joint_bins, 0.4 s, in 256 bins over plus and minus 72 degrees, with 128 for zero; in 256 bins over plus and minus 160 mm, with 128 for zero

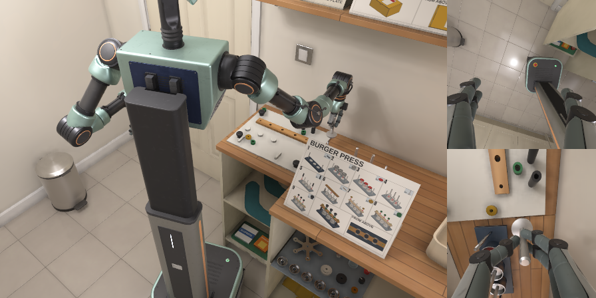R joints 27 35 61 30 -91 3, 525 -524 132, 2 -1 -100, 94 -33 3, 0, tips 0 -10 145, 12 6 147, -12 7 146. L joints -39 26 138 20 -95 109, 214 282 127, 0 0 -100, 0 -100 0, 126, tips 0 75 145, 12 -74 147, -12 -74 147. Torso joints 931. Base. Camera -922 -514 1203, 70 26 -66, 32 -95 -3

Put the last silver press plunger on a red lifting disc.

95 152 153 158 138 137 1 128 128 128 128 128 128 128 128 128 128 128 128 128 128 128 255 128 128 128 128 128 128 128 128 128 128 128 128 128
